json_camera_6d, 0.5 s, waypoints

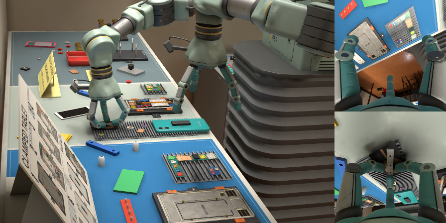R -170 40 1623, 8 93 36, 69 -31 65, 24, tips 0 -20 133, 18 10 133, -17 9 132. L 82 -28 1295, -6 92 39, -22 -39 89, 142, tips 0 82 147, 71 -41 147, -71 -41 147. Base. Camera 696, 6 -92 -39
{"right": {"position": [-0.170, 0.040, 1.623], "rotation": [-0.718, -0.192, 0.669, 0.691, -0.311, 0.652], "gripper": 0.024, "thumb": [0.000, -0.020, 0.133], "index": [0.018, 0.010, 0.133], "middle": [-0.017, 0.009, 0.132]}, "left": {"position": [0.082, -0.028, 1.295], "rotation": [-0.973, 0.037, -0.228, -0.224, -0.393, 0.892], "gripper": 0.142, "thumb": [0.000, 0.082, 0.147], "index": [0.071, -0.041, 0.147], "middle": [-0.071, -0.041, 0.147]}, "base": [0.000, 0.000, 0.000]}

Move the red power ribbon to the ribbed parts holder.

{"right": {"position": [-0.160, 0.010, 1.623], "rotation": [-0.524, -0.264, 0.810, 0.850, -0.228, 0.475], "gripper": 0.013, "thumb": [0.000, -0.014, 0.131], "index": [0.011, 0.006, 0.130], "middle": [-0.010, 0.006, 0.130]}, "left": {"position": [0.081, -0.028, 1.295], "rotation": [-0.973, 0.037, -0.228, -0.224, -0.394, 0.892], "gripper": 0.142, "thumb": [0.000, 0.082, 0.147], "index": [0.071, -0.041, 0.147], "middle": [-0.071, -0.041, 0.147]}, "base": [0.000, 0.000, 0.000]}
